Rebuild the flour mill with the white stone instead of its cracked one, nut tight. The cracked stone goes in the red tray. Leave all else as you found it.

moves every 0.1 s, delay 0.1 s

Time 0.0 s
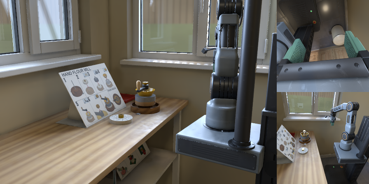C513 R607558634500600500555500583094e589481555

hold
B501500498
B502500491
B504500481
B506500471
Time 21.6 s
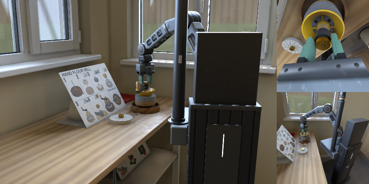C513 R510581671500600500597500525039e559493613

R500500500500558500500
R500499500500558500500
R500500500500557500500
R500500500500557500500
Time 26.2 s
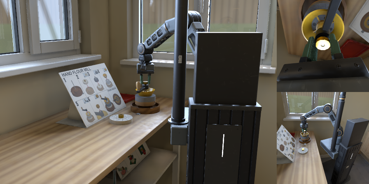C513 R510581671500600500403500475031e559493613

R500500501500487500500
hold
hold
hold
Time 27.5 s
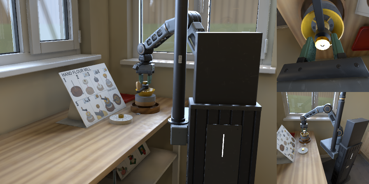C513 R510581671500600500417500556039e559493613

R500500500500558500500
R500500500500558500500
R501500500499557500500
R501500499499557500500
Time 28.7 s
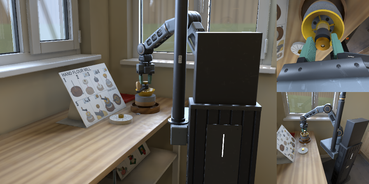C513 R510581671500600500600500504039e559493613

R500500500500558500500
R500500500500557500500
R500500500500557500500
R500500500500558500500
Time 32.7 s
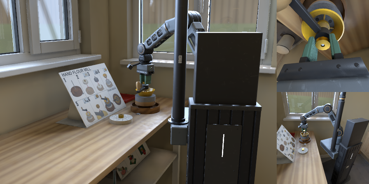C513 R510581671500600500423500563031e559493613

R500499500500442500500
R500499500500442500500
R500499500500443500500
R500499500499446500510
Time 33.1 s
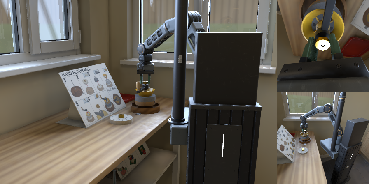C513 R510581671500600500401500485031e559493613

R500499500499465500508
R500499500500487500500
hold
hold
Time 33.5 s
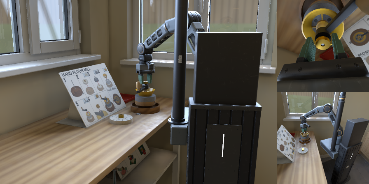C513 R510580671500600500410500456039e559493613

hold
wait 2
R500500500500522500500
R500500500500543500500
R500500500500553500500
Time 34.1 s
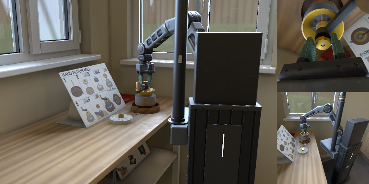C513 R510580671500600500403500475039e559493613

R500500500500554500500
R500500500500554500500
R501500500500554500500
R501500500500554500500
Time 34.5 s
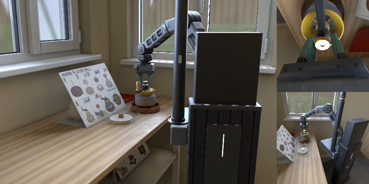C513 R510580671500600500414500550039e559493613

R500500500500554500500
R500500500500554500500
R500500500500554500500
R500500500500555500500
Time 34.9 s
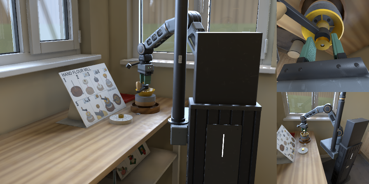C513 R510580671500600500474500597039e559493613

R500500500500554500500
R500500500500554500500
R500500500499554500500
R500500500499554500500
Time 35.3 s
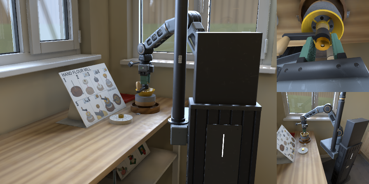C513 R510581671500600500550500586039e559493613

R500500500500554500500
R500500500500554499500
R500500500500555500500
R500500500500555500500
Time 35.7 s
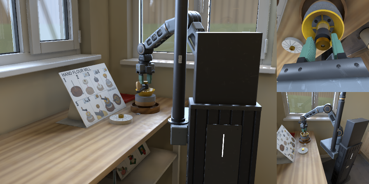C513 R510581671500600500597500526039e559493613

R501499500500551500500
R501499500500532500500
R500500500
hold
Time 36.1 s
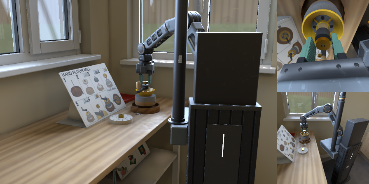C513 R510580671500600500595500468039e559493613

R500500500500500500479
R500500500
hold
hold
hold
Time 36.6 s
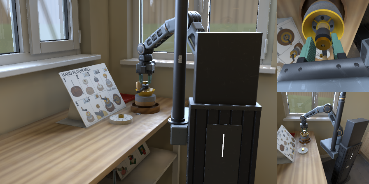C513 R510581671500600500595500468032e559493613

hold
hold
hold
R500500500500478500500
R500500500500456500500
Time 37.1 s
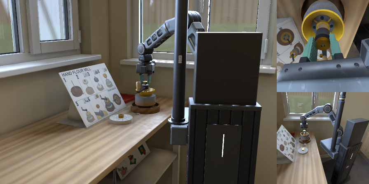C513 R510581671500600500598500478031e559493613

R500500500500447500500
R500500500500446500500
R500500500500446500500
R500500500500446500500
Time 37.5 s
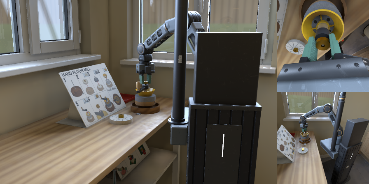C513 R510580671500600500585500553031e559493613

R500500500500446500500
R500500500500446500500
R500500500500446500500
R500500500500445500500
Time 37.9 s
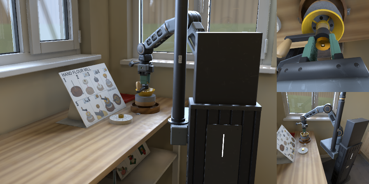C513 R510580671500600500522500597031e559493613

R500500500500446500500
R500500500499446500500
R500500501499446500500
R500500501500445500500
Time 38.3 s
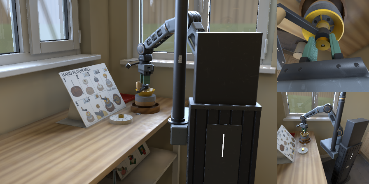C513 R510580671500600500447500585031e559493613

R500500501500445500500
R500500501500446500500
R500500501500446500500
R500500501500446500500
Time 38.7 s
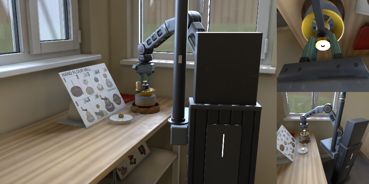C513 R510580671500600500402500522031e559493613

R500500501500446500500
R500499501500449500500
R500497501500468500500
R500495501500488501500
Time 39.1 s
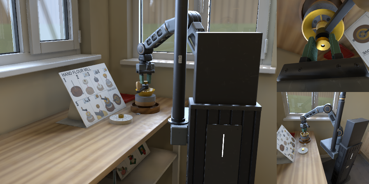C513 R510580671501600500410500457031e559493613

hold
hold
hold
R500488500
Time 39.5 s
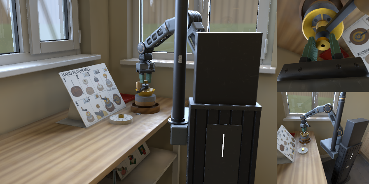C513 R510579671500600500410500456031e559493612

R500477499
R500471491
R500474481
R500485464500501499500
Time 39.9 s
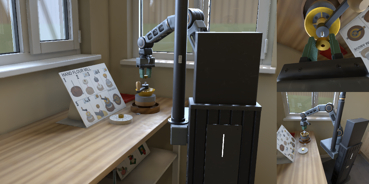C513 R510570668499600500410500456031e561490609

R501498451500504499500
R506513449499512500500
R513526454499521500500
R516538463499530500500
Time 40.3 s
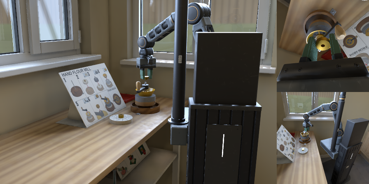C513 R512573647500600500404500471031e568484597

R515546470500536500500
R505549476500537500500
R493549478500535500500
R485548480500529500500
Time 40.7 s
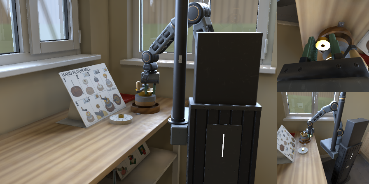C513 R514593636500600500403500522031e563486598

R484547483500522500500
R488543489500515500500
R492539494500509501500
R496531498500504501500
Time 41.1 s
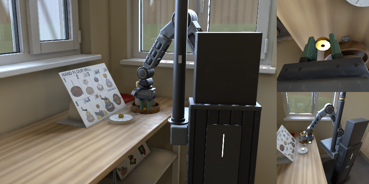C513 R509612631500600500411500545031e550493604

R499523499
R500515500
R500510500
R500505500
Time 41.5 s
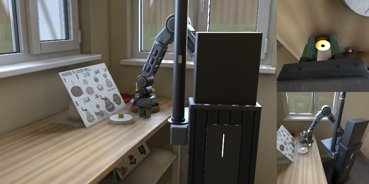C513 R508620631500600500411500546031e545497606

hold
hold
R500500500
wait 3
R500500500500500500511
hold
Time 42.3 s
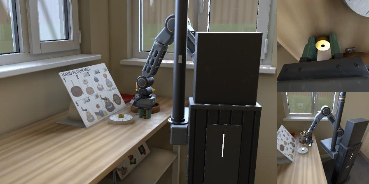C513 R508620631500600500411500546031e545497606

hold
hold
R500496500
R500487500
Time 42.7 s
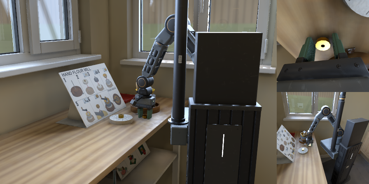C513 R508619631500600500411500546042e546497606

R501474501
R502462502
R504454505
R507451510500501500500
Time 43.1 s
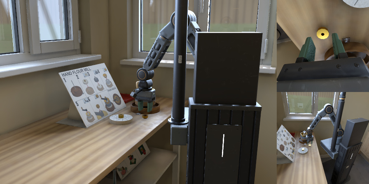C513 R509605632500600500411500546042e555490601

R511450515500502500500
R513450518
R513450519499502499500
R513450520
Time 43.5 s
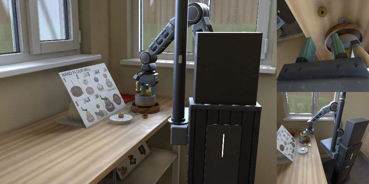C513 R514584638500600500412500548042e568484595

R508454522500500500508
R496466524500498500500
R484480531500496499500
R481495540500496499500
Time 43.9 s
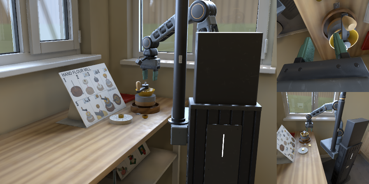C513 R513569649500600500411500546050e569484596

R485504547500497500500
R493507549500498500500
R498510543
R501516527
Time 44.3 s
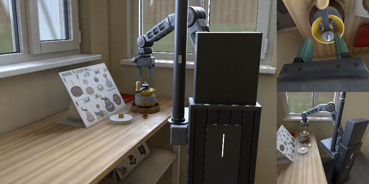C513 R510571668501600499410501543050e561490609

R501517512
R500510503
hold
hold
